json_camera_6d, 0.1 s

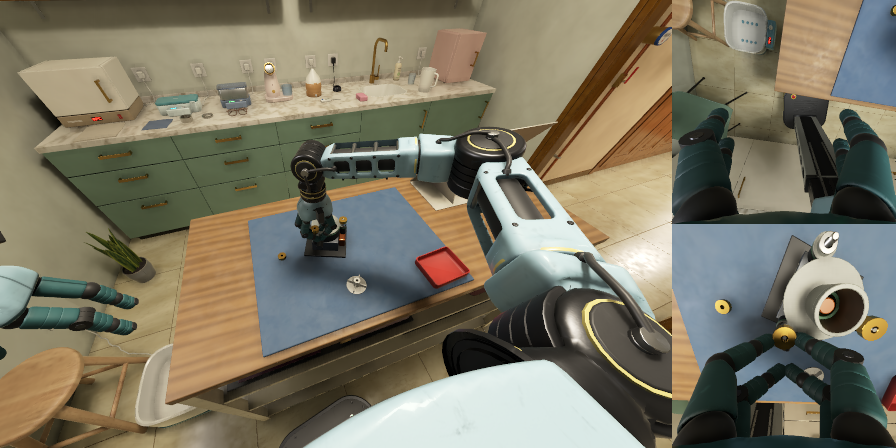R -52 26 616, 0 69 72, 93 -27 26, 17, tips 18 -16 130, 19 17 131, -19 7 127, -19 -5 127. L -330 138 267, 0 69 73, 88 -34 33, 112, tips 19 66 131, 19 -66 131, -19 -66 131, -19 66 131. Base. Head -28 47. Camera 585, 0 -69 -73
{"right": {"position": [-0.052, 0.026, 0.616], "rotation": [-0.372, -0.671, 0.641, 0.928, -0.267, 0.258], "gripper": 0.017, "thumb": [0.018, -0.016, 0.130], "index": [0.019, 0.017, 0.131], "middle": [-0.019, 0.007, 0.127], "ring": [-0.019, -0.005, 0.127]}, "left": {"position": [-0.330, 0.138, 0.267], "rotation": [-0.475, -0.638, 0.606, 0.880, -0.345, 0.327], "gripper": 0.112, "thumb": [0.019, 0.066, 0.131], "index": [0.019, -0.066, 0.131], "middle": [-0.019, -0.066, 0.131], "ring": [-0.019, 0.066, 0.131]}, "base": [0.000, 0.000, 0.000], "head": [-0.494, 0.812]}

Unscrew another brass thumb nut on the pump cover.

{"right": {"position": [-0.054, 0.024, 0.617], "rotation": [-0.371, -0.673, 0.640, 0.929, -0.266, 0.259], "gripper": 0.002, "thumb": [0.018, -0.010, 0.128], "index": [0.019, 0.006, 0.127], "middle": [-0.019, 0.003, 0.125], "ring": [-0.019, -0.001, 0.125]}, "left": {"position": [-0.330, 0.138, 0.267], "rotation": [-0.475, -0.638, 0.606, 0.880, -0.345, 0.326], "gripper": 0.112, "thumb": [0.019, 0.066, 0.131], "index": [0.019, -0.066, 0.131], "middle": [-0.019, -0.066, 0.131], "ring": [-0.019, 0.066, 0.131]}, "base": [0.000, 0.000, 0.000], "head": [-0.491, 0.812]}
